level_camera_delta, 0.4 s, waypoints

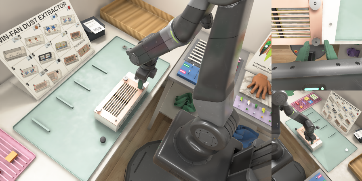R 113 674 516, 0 100 0, 46 0 89, 36. Base. Camera 790, 10 82 57, 99 -12 0

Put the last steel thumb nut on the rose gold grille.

R484486563500469500504 B500500500
